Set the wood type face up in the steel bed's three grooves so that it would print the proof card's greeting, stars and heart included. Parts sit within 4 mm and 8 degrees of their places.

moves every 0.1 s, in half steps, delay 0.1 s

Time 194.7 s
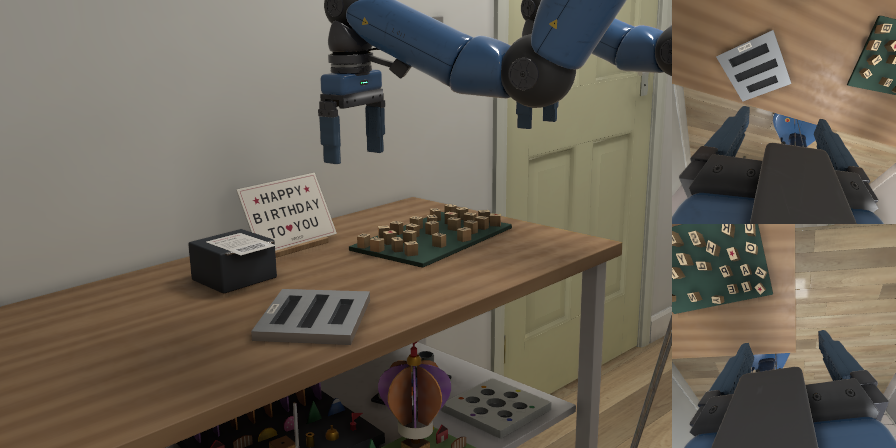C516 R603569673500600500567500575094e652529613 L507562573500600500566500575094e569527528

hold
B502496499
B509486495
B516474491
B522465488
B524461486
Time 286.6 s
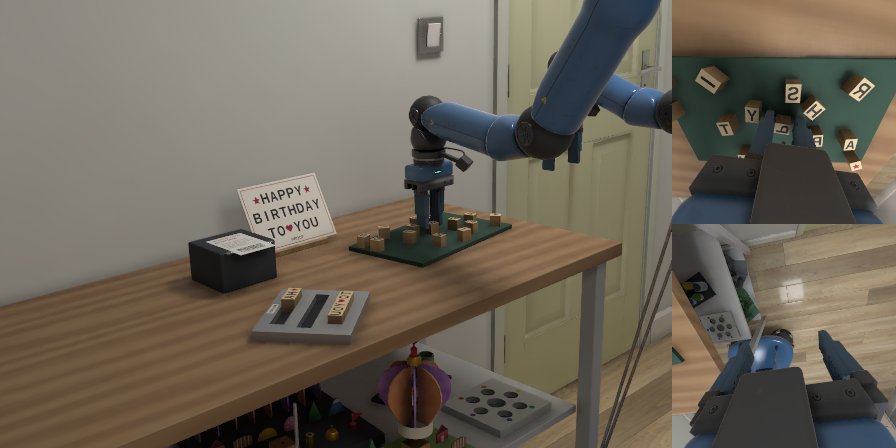C516 R630603729500600500574500567094e673563664 L546619666500600500579500562028e589559598

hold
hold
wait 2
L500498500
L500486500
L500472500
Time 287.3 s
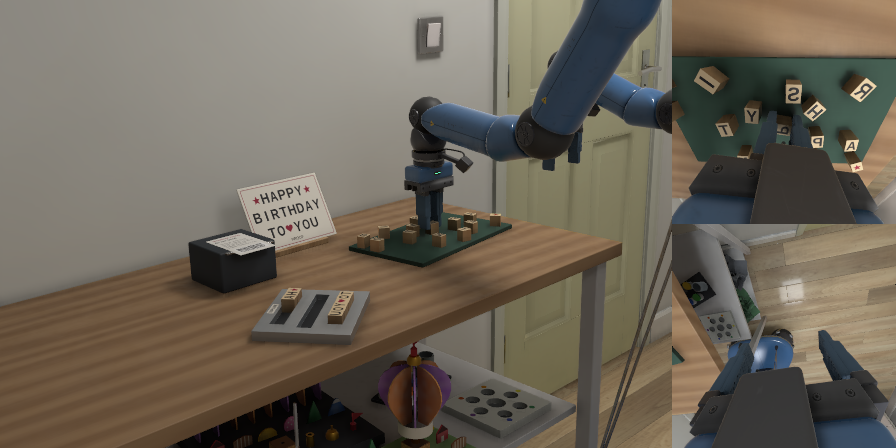C516 R630603729500600500574500567094e673563664 L546619665500600500579500562021e589559598

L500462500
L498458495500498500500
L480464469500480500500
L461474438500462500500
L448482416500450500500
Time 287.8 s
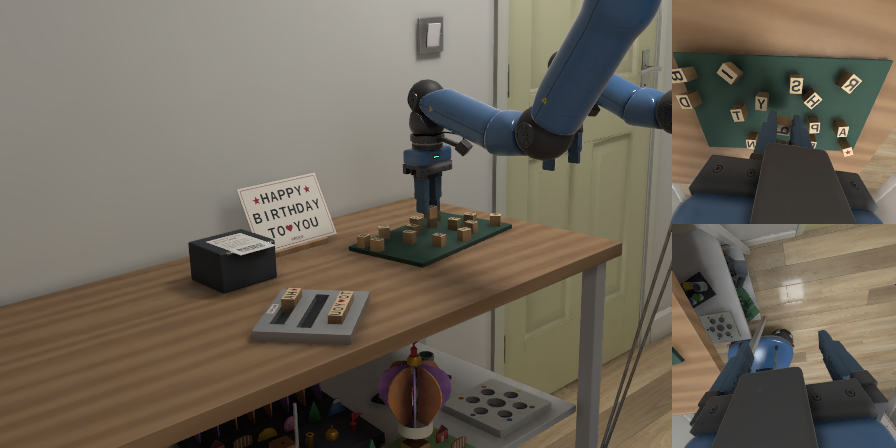C516 R630603729500600500574500567094e673563664 L545610665500600500577500564021e588560597

L440488403500442500500
L438494398500440500500
L435496399498438499500
L437498400497438501500
L437500400497440501500
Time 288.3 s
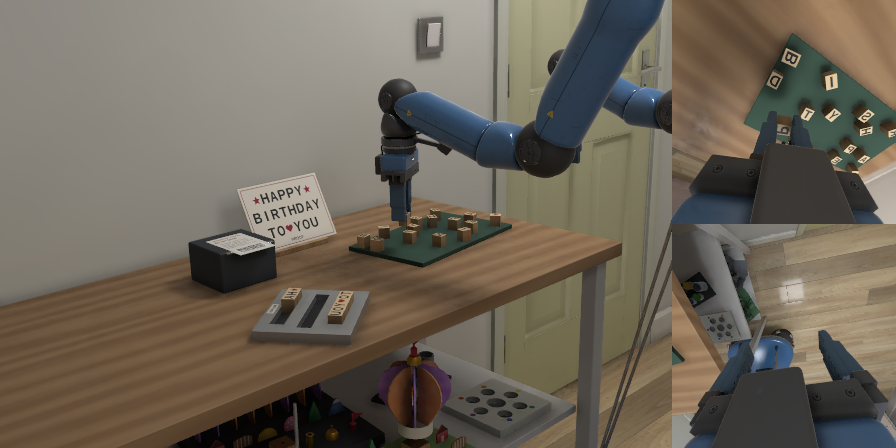C516 R630603729500600500574500567094e673563664 L528607637501600501529499596021e585564584

L437502400500440500500
L435500399500440500500
L435498399497440501500
L436498402497440501500
L436500402500440500500
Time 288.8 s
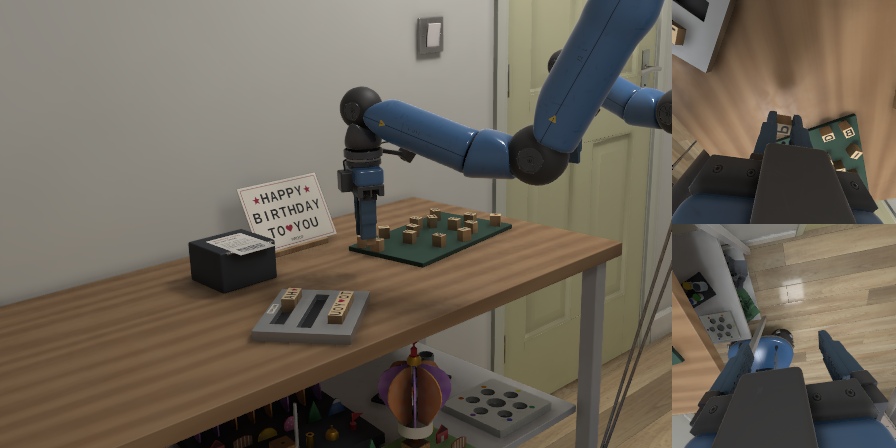C516 R630603729500600500574500567094e673563664 L510607609500600500471500596021e580564574

L437500400500440500500
L437500400499440502500
L437502400499440502500
L436504402499440502500
L438508404498440499500
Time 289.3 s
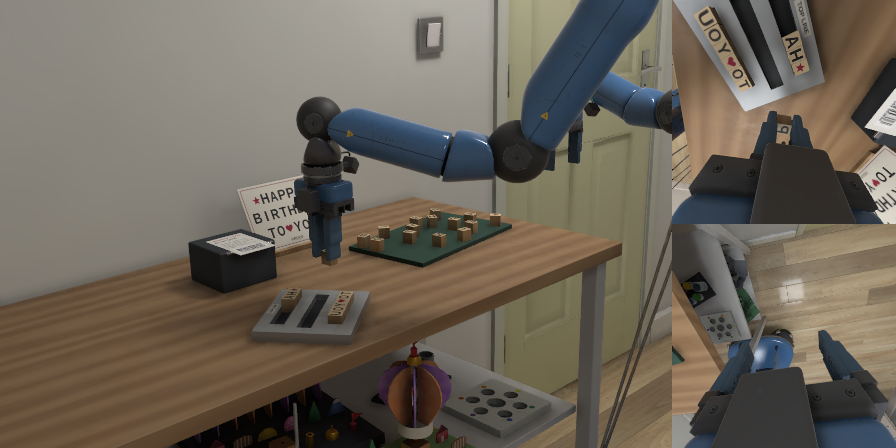C516 R630603729500600500574500567094e673563664 L492607581500600501423500564021e570561566

L445516413498446499500
L455520427499456502500
L470518450499468502500
L481514471499480502500
L492508488
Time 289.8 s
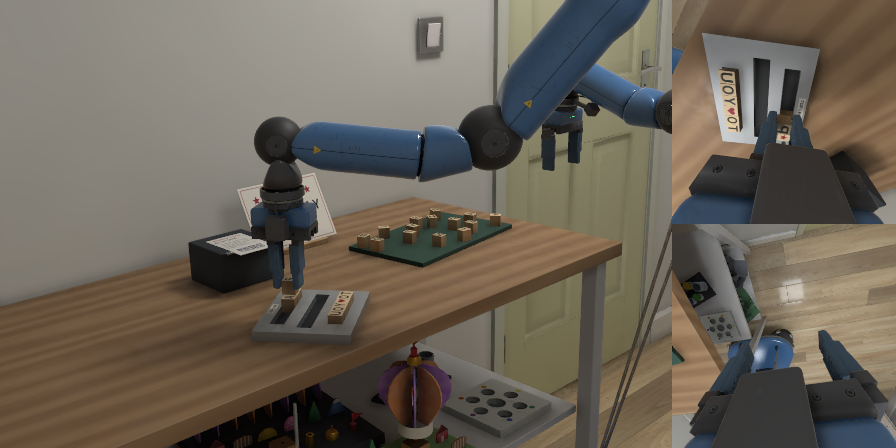C516 R630603729500600500574500567094e673563664 L478612560500600500403500523021e558553558

L499502497500498500500
hold
hold
L499512502
L499524502
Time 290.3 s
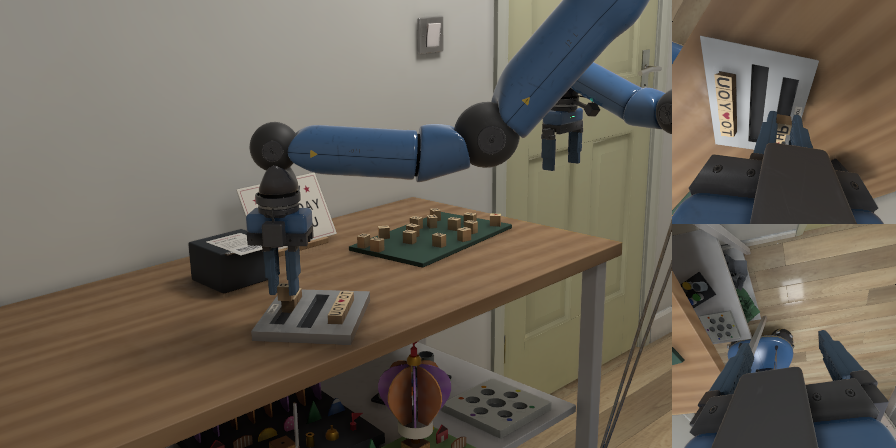C516 R630603729500600500574500567094e673563664 L477613558500600500402500518021e557553557

L500524500
L500518500
L500516500
L500514500
L501510503
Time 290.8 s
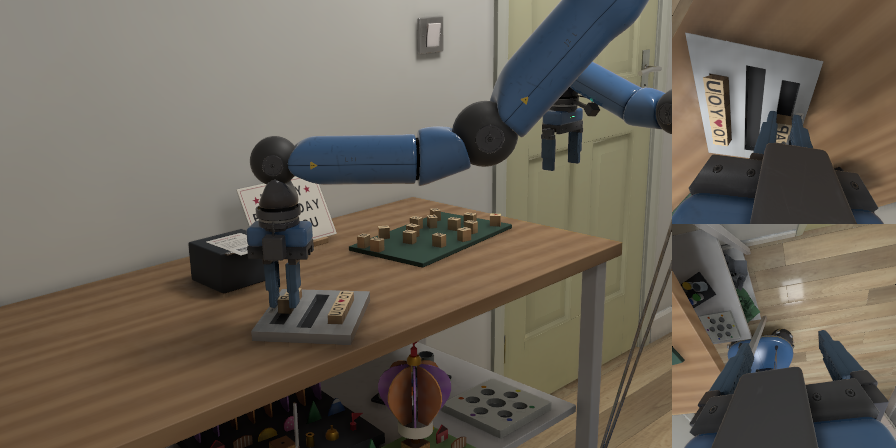C516 R630603729500600500574500567094e673563664 L477619558500600500402500519021e557552557

L502506505
L502504505
hold
L501502503500500500500
hold
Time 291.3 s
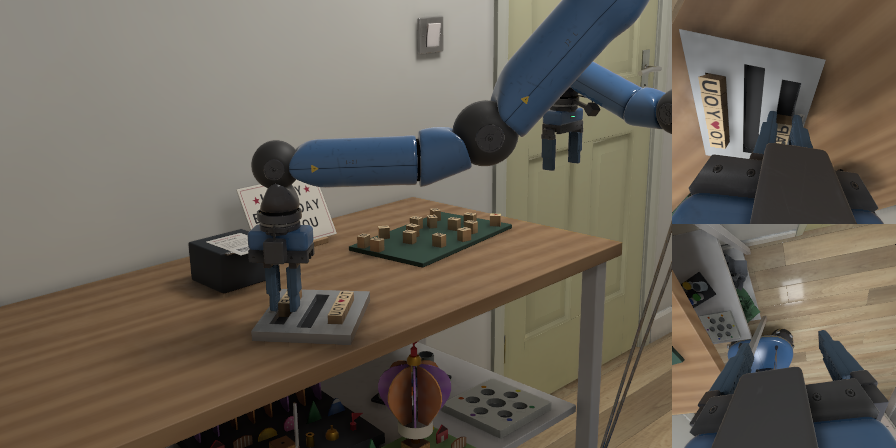C516 R630603729500600500574500567094e673563664 L477620559500600500402500519021e557552558

hold
L501502503500500500510
L502502501500500500507
hold
L500502500
L500496500
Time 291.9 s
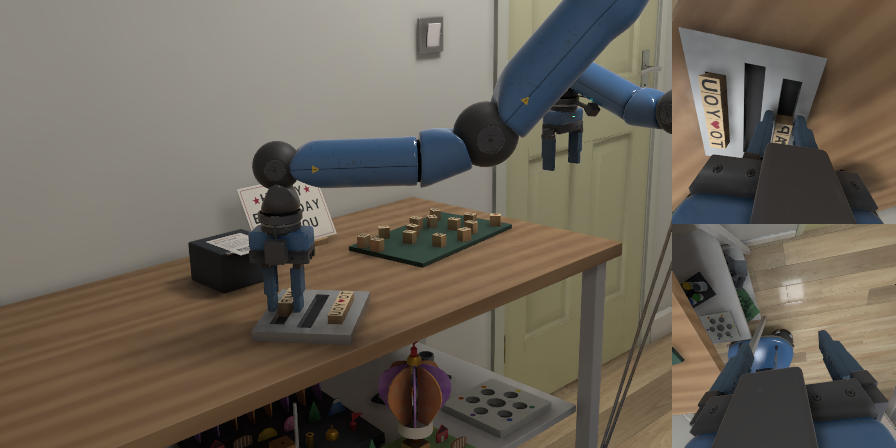C516 R630603729500600500574500567094e673564664 L478620559500600500402500519031e557552558

L500478500
L503462503
L520460527500504500500
L541466556500506500500
L557474577500508500500
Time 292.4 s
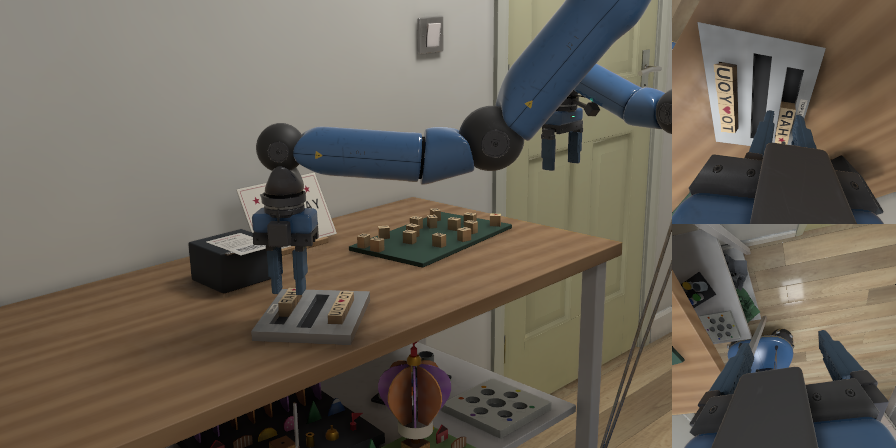C516 R630603729500600500574500567094e673563664 L479614561500600500402500520028e559554559

L566480587501510498500
L570486592501510498500
L570492592500510500500
L568496592500512500500
L568496592501512498500
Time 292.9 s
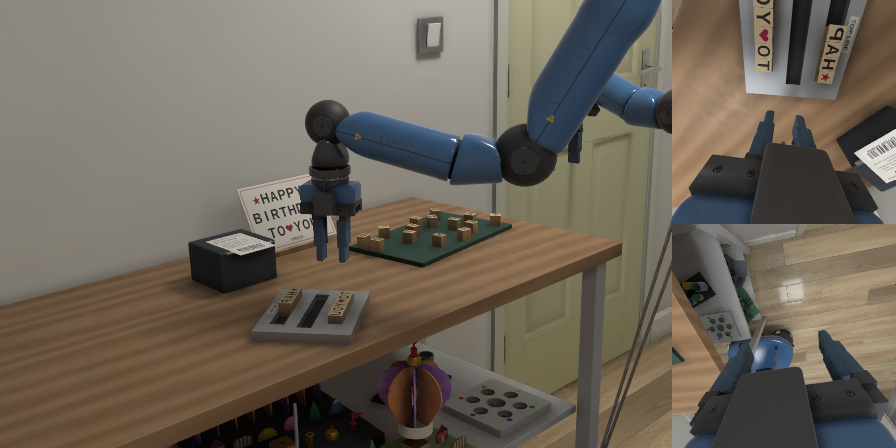C516 R630603729500600500574500567094e673563664 L499609587499600500404499530028e574563567

L568496594501510498500
L568498594501510498500
L568498592500510500500
L568496592500510500500
L568496592501510498500
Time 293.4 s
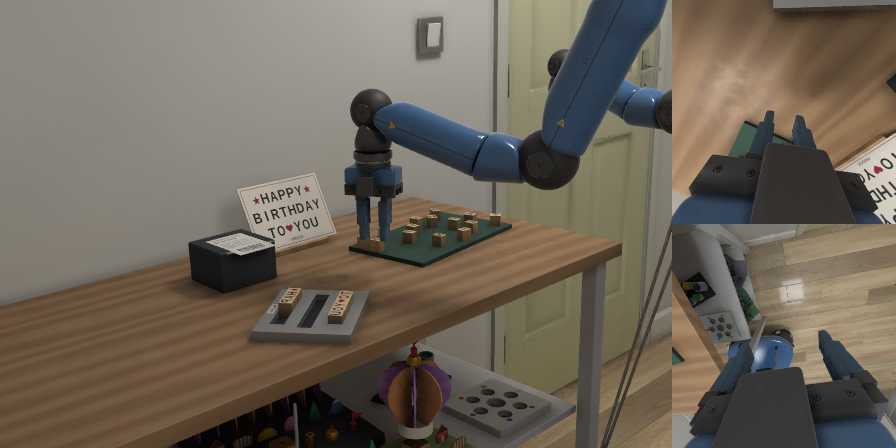C516 R630603729500600500574500567094e673563664 L517608613499600499408500539028e585566574

L570498592501510498500
L568498594503510499500
L568498594502510501500
L568500592500510500500
L568500592501512498500
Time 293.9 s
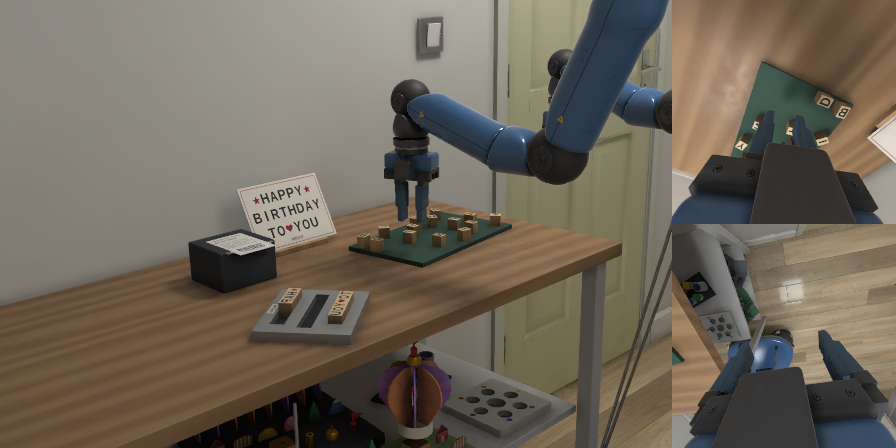C516 R630603729500600500574500567094e673563664 L537607639499600499412500548028e590566582

L566502593503512499500
L566508591502510501500
L560512580500508500500
L550514566501508498500
L534514547503506499500
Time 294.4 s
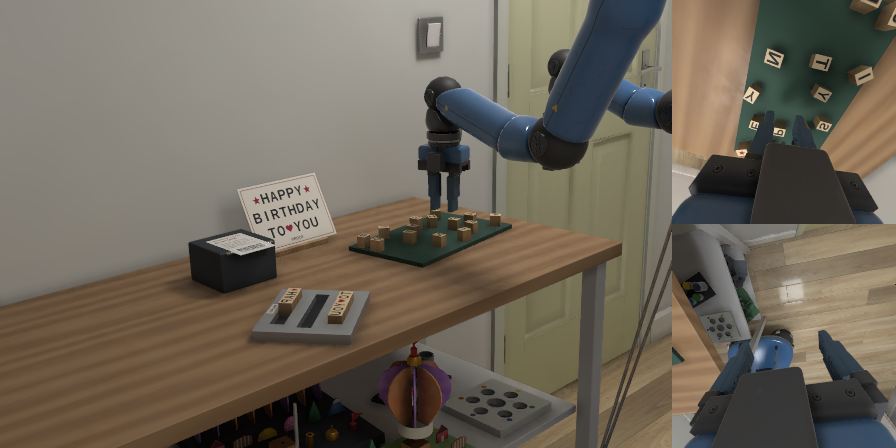C516 R630603729500600500574500567094e673563664 L553609661499600499417500556028e594563593

L519512529
L510506512500502500500
hold
L500500500
hold
L500502500
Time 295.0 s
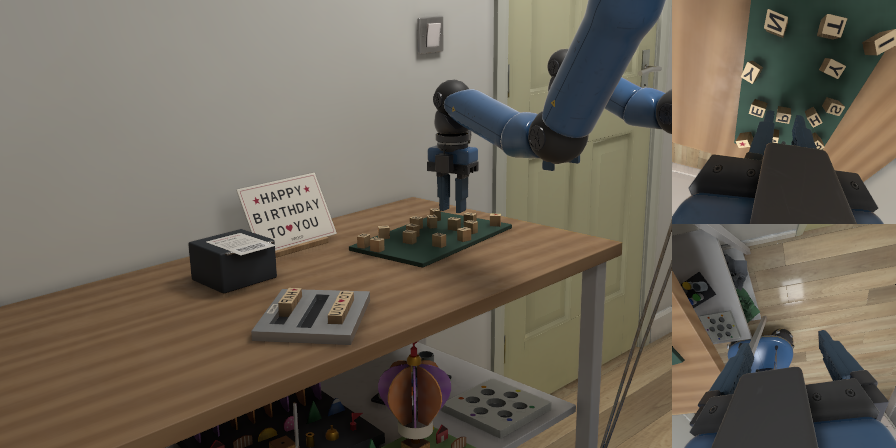C516 R630603729500600500574500567094e673563664 L558612669500600500419500558028e595561598

L498514499
L498528499
L501530498
L500524500
L500516500
